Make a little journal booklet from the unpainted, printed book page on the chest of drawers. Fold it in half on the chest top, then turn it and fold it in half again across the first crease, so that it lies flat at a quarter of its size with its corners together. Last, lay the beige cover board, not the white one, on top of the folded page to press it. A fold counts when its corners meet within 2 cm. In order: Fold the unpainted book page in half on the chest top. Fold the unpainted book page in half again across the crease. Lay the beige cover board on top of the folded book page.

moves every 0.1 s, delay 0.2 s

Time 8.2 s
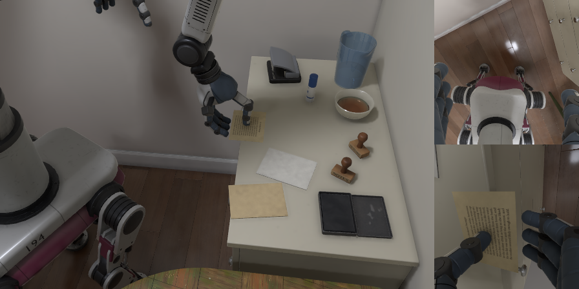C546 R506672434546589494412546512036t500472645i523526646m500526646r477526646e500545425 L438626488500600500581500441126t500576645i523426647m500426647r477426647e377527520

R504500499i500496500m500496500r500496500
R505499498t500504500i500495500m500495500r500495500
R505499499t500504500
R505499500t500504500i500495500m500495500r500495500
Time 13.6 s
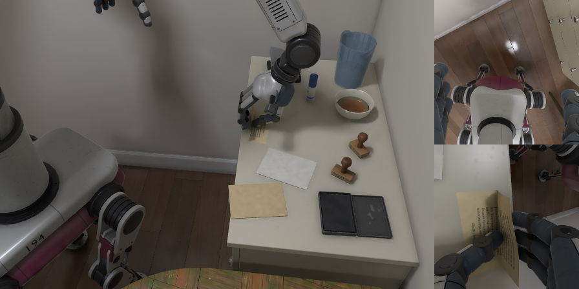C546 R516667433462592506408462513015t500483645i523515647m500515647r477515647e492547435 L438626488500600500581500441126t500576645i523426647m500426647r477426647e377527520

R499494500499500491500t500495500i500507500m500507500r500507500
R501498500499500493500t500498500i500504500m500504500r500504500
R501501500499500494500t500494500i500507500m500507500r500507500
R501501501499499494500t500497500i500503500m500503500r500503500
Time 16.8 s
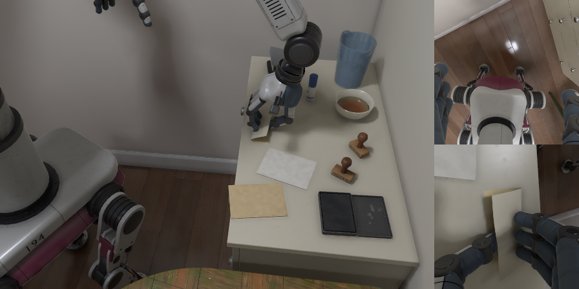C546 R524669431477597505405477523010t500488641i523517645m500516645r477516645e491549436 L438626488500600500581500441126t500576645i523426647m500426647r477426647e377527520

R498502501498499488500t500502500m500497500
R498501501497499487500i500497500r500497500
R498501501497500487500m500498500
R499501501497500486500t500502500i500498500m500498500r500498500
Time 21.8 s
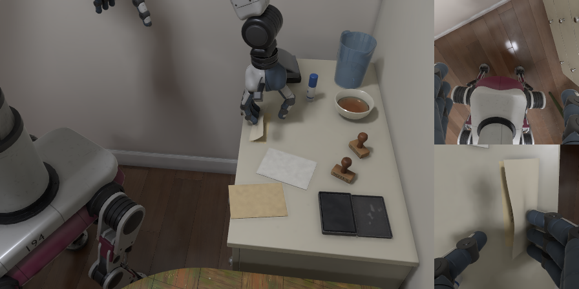C546 R527668437512599498403512519046t500467645i523532647m500531646r477531646e482541445 L438626488500600500581500441126t500576645i523426647m500426647r477426647e377527520

hold
hold
hold
Rm500501501
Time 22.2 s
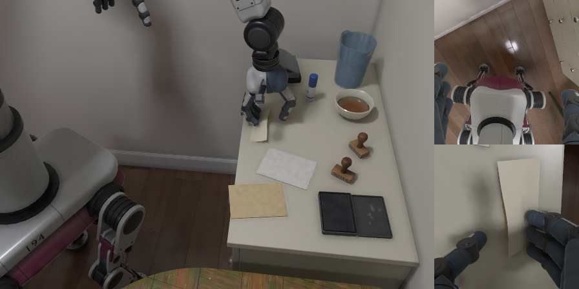C546 R527668437511599498402511519046t500467645i523531646m500531646r477531646e482542445 L437626488500600500581500441126t500576645i523426647m500426647r477426647e377527520

Rr500501501
R501506499499502499500
R502505498499510499500
R502504497499518499500
R502504496500522498500i500501501r500501501
R501504495499523498500m500501501
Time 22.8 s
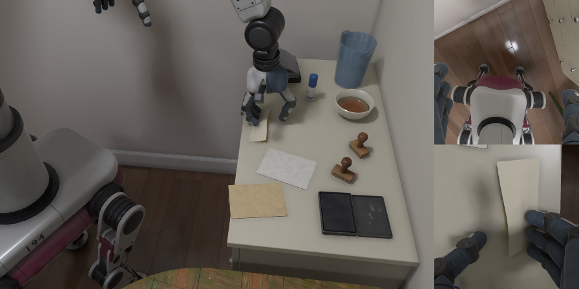C546 R527668437510599497405511528046t500467645i523531646m500531646r477531646e480544447 L437626488500600500581500441126t500576645i523426647m500426647r477426647e377527520

R501504495499524499500r500501501
R500504495499524499500
R500504494499523499500i500502500
R499504494499523499500m500501501
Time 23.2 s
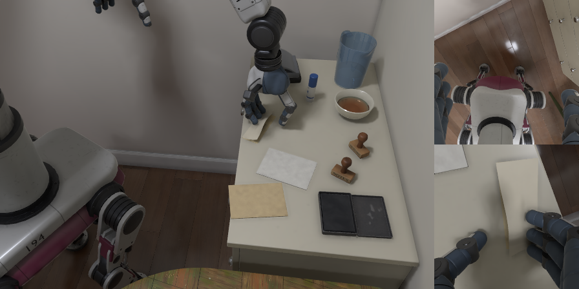C546 R528668435509599493419511558046t500467645i523531647m500531647r477532647e477547449 L437626488500600500581500441126t500576645i523426647m500426647r477426647e377527520

R498504493499524499500
R498504493499524499500
R497505493499523500500m500501500
R497505493498523500500r500500501
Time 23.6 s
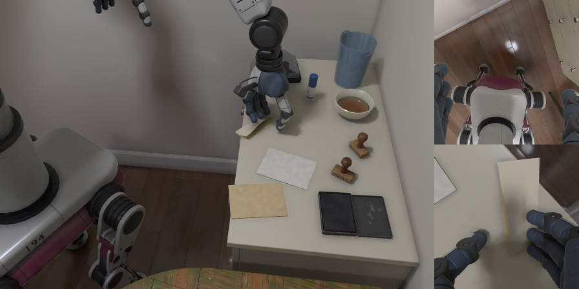C546 R527668433507599491443511582047t500467645i523532647m500532647r477532647e475549451 L437626488500600500581500441126t500576645i523426647m500426647r477426647e377527520

R497504492498523500500e498507501
R496504492498524500500r500499501e499506500
R495504492498524500500
R494504493498523500500m500499500
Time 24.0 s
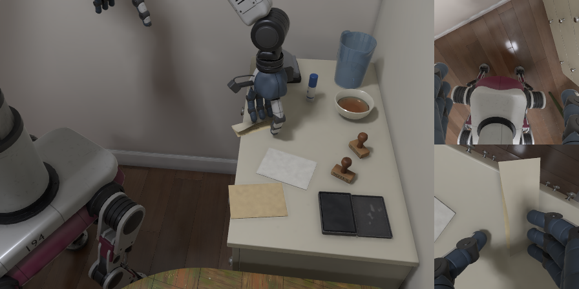C546 R526668431503599489473511596047t500467645i523532647m500532647r477532647e474551451 L437626488500600500581500441126t500576645i523426647m500426647r477426647e377527520

R494505493499523500500
R494505493499522501500r500499500
R496504495499514501500i500499500
R498504497498506501500
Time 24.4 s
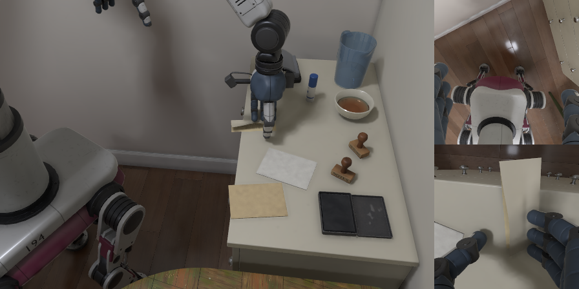C546 R524668429500599489506511599047t500467645i523532647m500532647r477532647e473552451 L437626488500600500581500441126t500576645i523426647m500426647r477426647e377527520

R499500499
R499493500500500500500
R501480505506500499500
R501470508511500499500
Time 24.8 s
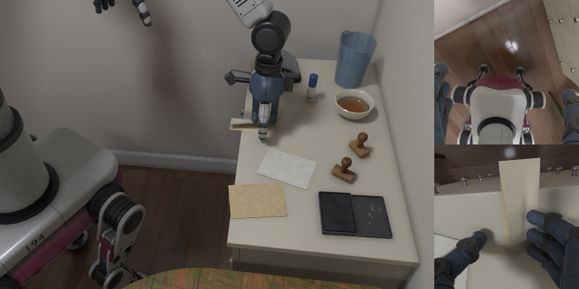C546 R523668428498599488515512598046t500467645i523531647m500531647r477531647e473551451 L438626488500600500581500441126t500576645i523426647m500426647r477426647e377527520

R501475505509500499500
R500486502504498500500t500496500i500504500m500504500r500504500
R495495502501486501500t500495500i500505500m500505500r500505500
R490499503500472500500t500495500r500505500e498492501
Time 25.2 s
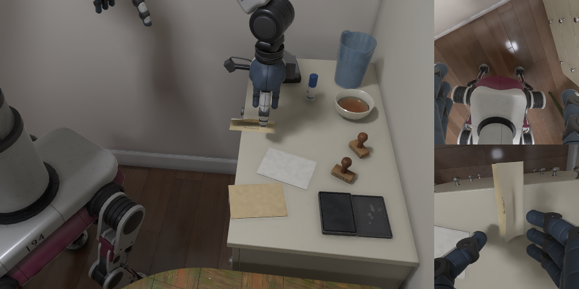C546 R523658430500600500514500599047t500467645i523531647m500531647r477531647e475539450 L438625488500600500581500441126t500576645i523426647m500426647r477426647e377527520

R488500504500466500500e497492501
R488501503500465500500e497494501
R488501504500464500500i500501500e497494501
R488501503500464500500
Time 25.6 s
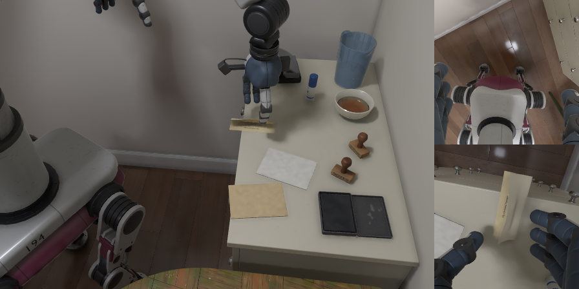C546 R519657432500600500475500597056t500463645i523536647m500536647r477536647e474536450 L438625488500600500581500441126t500576645i523426647m500426647r477426647e377527520

R488501504500465500500
R488501504500465500500
R488501504500465501500
R488501504500465500500
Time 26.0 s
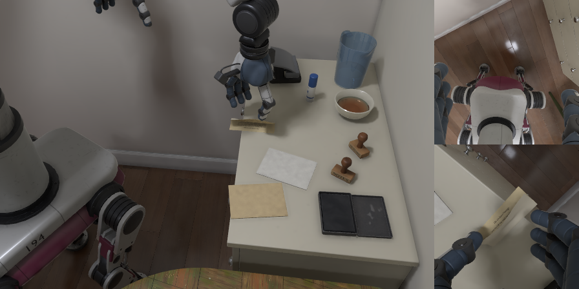C546 R514658433500600500430500571056t500462645i523536647m500536647r477536647e473534451 L438626488500600500581500441126t500576645i523426647m500426647r477426647e377527520

R488501503500465500500
R489501503500467500500
R493501502500479500500
hold
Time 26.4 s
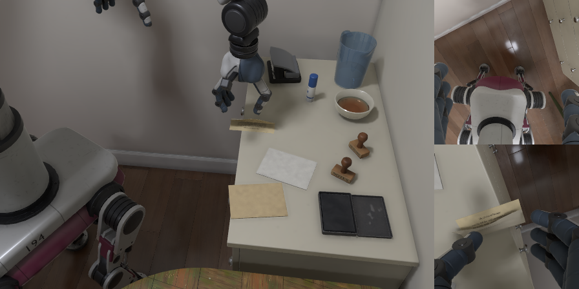C546 R509658435500600500404500527056t500462645i523536647m500536647r477536647e471532452 L438626488500600500581500441126t500576645i523426647m500426647r477426647e377527520

hold
R500500500500500500500
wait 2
Re504498497
Re512492491
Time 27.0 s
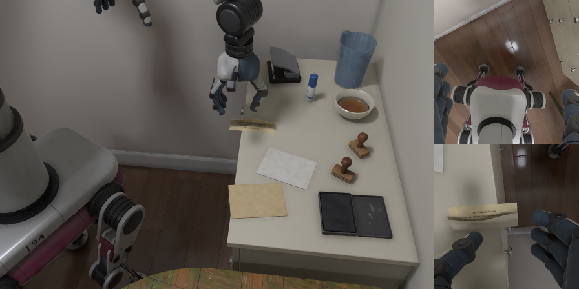C546 R508658435500600500401500515056t500462645i523536647m500536647r477536647e471532452 L438626488500600500581500441126t500576645i523426647m500426647r477426647e377527520

Re520488484
Re523488481
R501503500e521492482
R501514500e518508488
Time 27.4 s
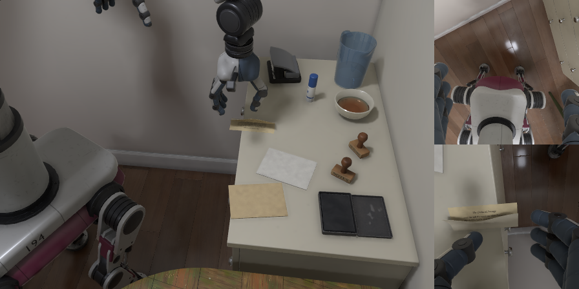C546 R508658435501600500401501515056t500462645i523536647m500536647r477536647e477527446 L438626488500600500581500441126t500576645i523426647m500426647r477426647e377527520

R502523500e514518493
R501525496500500498500e517518490
R498522494500500496500e530509473
R496519494500500496500e550507445
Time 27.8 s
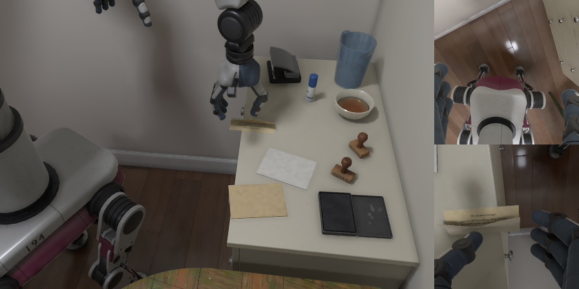C546 R508665435501600500401501515056t500462645i523536647m500536647r477536647e484532441 L438626488500600500581500441126t500576645i523426647m500426647r477426647e377527520

R498511498499500495500e555508429
R499507499498500491500e535512450
R499508500498500487500e514516480
R497509501498500486500
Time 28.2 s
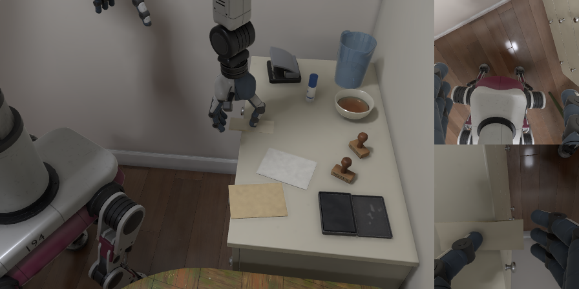C546 R508670434509600498401509514056t500462645i523536647m500536647r477536647e502535419 L437626488500600500581500441126t500576645i523426647m500426647r477426647e377527520

R497509500498500486500
R498509500499500485500
R498509500499500485500
R498509500498500485500
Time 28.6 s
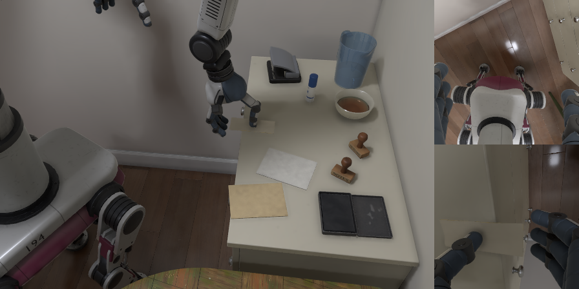C546 R508672434531595495406531514056t500462645i523536647m500536647r477536647e503542419 L438626488500600500581500441126t500576645i523426647m500426647r477426647e377527520

R499508500498499487500
R500505500499499493500t500504500i500498500m500498500r500498500
R501503499500500498500t500508499i500496499m500496499r500496499
R502501499i500497500m500497500
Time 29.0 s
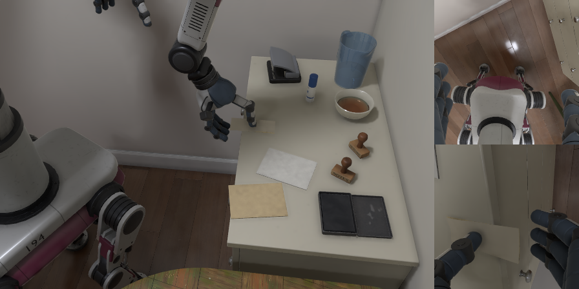C546 R508674434550586492415551513057t500461645i523536647m500536647r477536647e499549425 L437626488500600500581500441126t500576645i523426647m500426647r477426647e377527520

R503500499i500497500m500497500
R503500499t500507499i500497500m500497500r500497500
R502500499t500506500i500497500m500497500r500497500
R502500499t500502501i500497500m500496500r500497501
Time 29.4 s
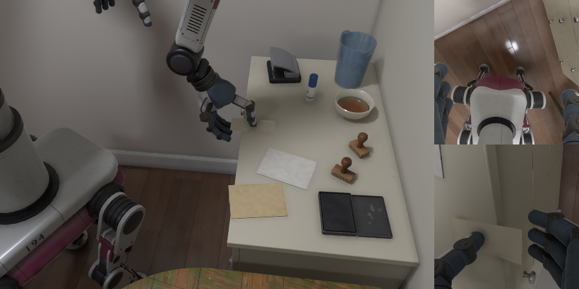C546 R509674434551586492415552513048t500466644i523533646m500532646r477533646e500549425 L438626488500600500581500441126t500576645i523426647m500426647r477426647e377527520

R502500499500499502500t500503501i500496500m500496500r500496500
R502501499500499506500t500504500i500496500m500495500r500496500
R502501499501500510500t500504500i500496500m500496500r500495500
R501500499502501515500t500501500i500496500m500496500r500496500
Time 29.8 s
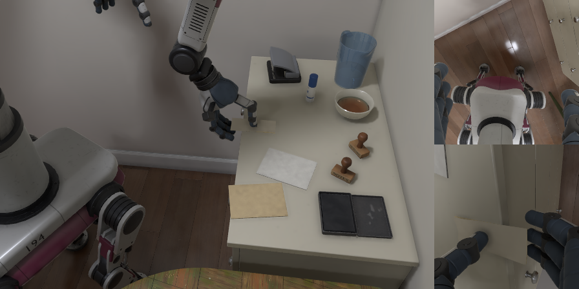C546 R510673434549587493414550513041t500469645i523529646m500528646r477529646e501547423 L438626488500600500581500441126t500576645i523426647m500426647r477426647e377527520

R501499499502500518500t500502500i500499500m500499500r500499500
R501499499502500520500t500506499i500498500m500498500r500499500
R501499499502500519500t500511498i500497499m500497499r500497499
R500500499502500517500e496489505
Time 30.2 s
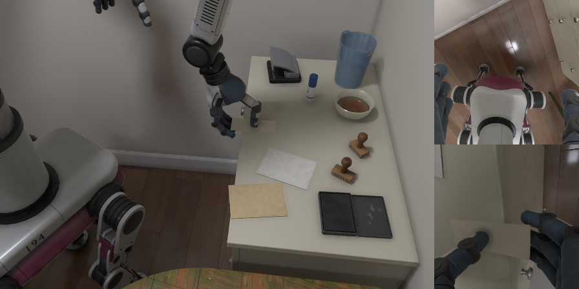C546 R510672434531595495406531514037t500470644i523525646m500524646r477525646e503539418 L437626488500600500581500441126t500576645i523426647m500426647r477426647e377527520

R496505496501500516500e481494530
R498504497502500514500t500509499i500498500m500498500r500498500e454500566
R501502501504500514500e445511572
R502501502503500517500
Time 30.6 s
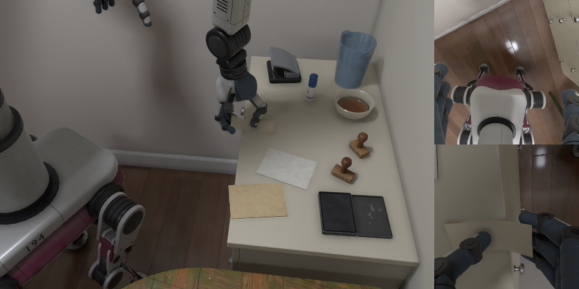C546 R510670433510599497402510514031t500473643i523523645m500522645r477522645e495534430 L437625488500600500581500441126t500576645i523426647m500426647r477426647e377527520

R503501501502500520500t500507500i500498500m500498500r500498500
R505501499501500519500t500505500i500497500m500497500r500497500
R507501498501500518500i500497500m500497500
R508502498502500518500t500503501i500497500m500496500r500497500
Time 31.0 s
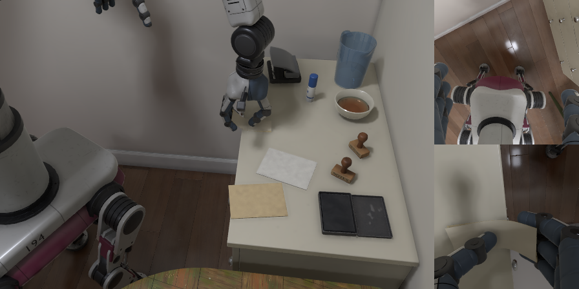C546 R512669434488599502402488514020t500482642i523520645m500520646r477521646e486541441 L437626488500600500581500441126t500576645i523426647m500426647r477426647e377527520

R509502497502500517500t500502501i500497500r500497500
R510501497501500516500t500501501i500496500m500496500r500496500
R507501498501500511500t500500501i500496500m500496500r500496500
Rt500500501i500496500r500496500
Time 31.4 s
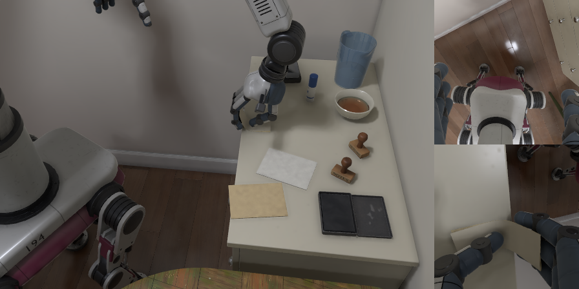C546 R515669433465594505407465513010t500489641i523517645m500516646r477517646e492551435 L438626488500600500581500441126t500576645i523426647m500426647r477426647e377527520

Rt500500501m500496499r500497499
Rt500501501i500497499r500497499
Rt500502500i500497499m500497499r500497499
R501501499500500501500t500502500m500497500
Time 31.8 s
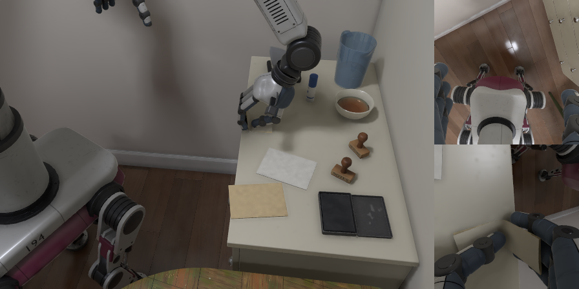C546 R516669433459591506410458513004t500490641i523513645m500512645r477513645e493553434 L438626488500600500581500441126t500576645i523426647m500426647r477426647e377527520

R502502499500500502500t500502500i500498500r500498500
R503502499500500503500i500498500m500497500r500498500
R504502499500500503500t500502500i500498500r500498500
Ri500498500m500497499r500498500
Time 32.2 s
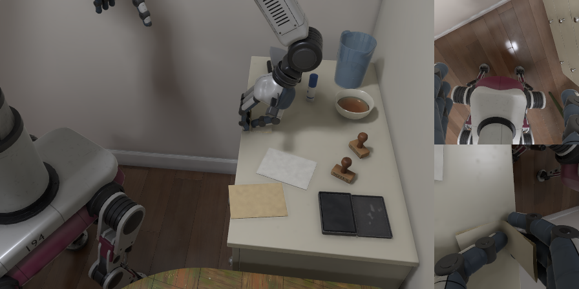C546 R517670433457590507411457513000t500493641i523510645m500510645r477510645e494555432 L438626488500600500581500441126t500576645i523426647m500426647r477426647e377527520

R501502500i500498500m500496499r500498500
Rt500501500i500498500r500498500
hold
R499500500500500499500t500500501
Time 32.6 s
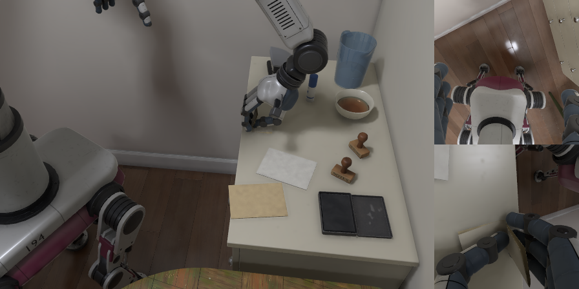C546 R518670432455589507412455513000t500494641i523508645m500511646r477508645e494556432 L438626488500600500581500441126t500576645i523426647m500426647r477426647e377527520

R497498500500500498500
R496497501500500498500t500498501i500501500m500497499r500501500
R496496501499500498500t500494502i500504501m500500499r500504501
R496493501499500495500t500488503i500510501m500507500r500509501
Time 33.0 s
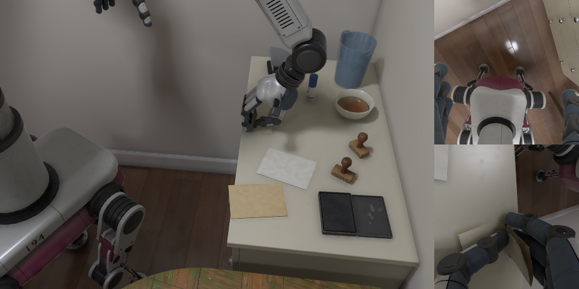C546 R517669432457590507411456513000t500494641i523507645m500510646r477508645e494554433 L438626488500600500581500441126t500576645i523426647m500426647r477426647e377527520

R496490501499500492500t500492503i500506502m500505501r500506502
R496489501499500490500t500488502i500510501m500510501r500510501
R496490501498500490500t500495501i500504500m500504500r500504500e490475510
R498493500498500491500t500491500i500508500m500508500r500508500e492481507
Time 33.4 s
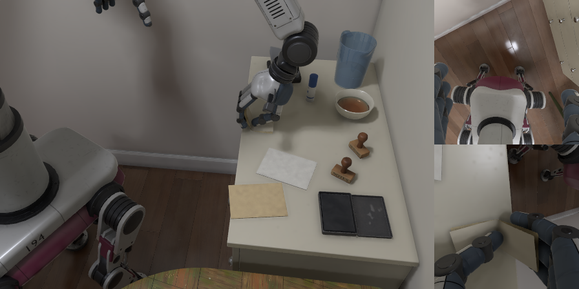C546 R516666433465593505408464514012t500485644i523515646m500515646r477515646e490546437 L438626488500600500581500441126t500576645i523426647m500426647r477426647e377527520

R501495500499500494500t500497500i500502500m500502500r500502500
R501497500499500496500t500492500i500508500m500508500r500508500
R502498500499500496500t500497500i500503500m500502500r500502500
R502498500500499496500t500492500i500508500m500508500r500508500
